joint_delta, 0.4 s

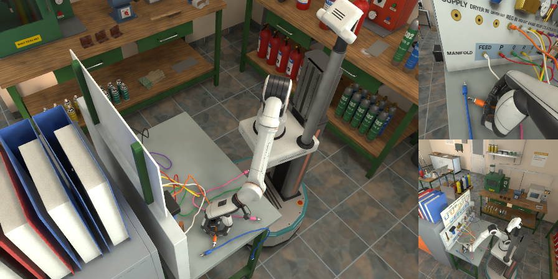R joints -50 32 116 106 -40 -5, 541 393 0, 21 33 -92, 84 -53 0, 0, tips 25 56 155, 27 75 157, 9 62 91, -14 59 81, -31 59 73. Torso joints 540. Base. Camera 831 953 1409, -26 -58 -77, -92 39 1

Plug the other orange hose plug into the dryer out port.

R500466504545495449501t500507496i502492496m500502498r500502498l501500500 B500500500
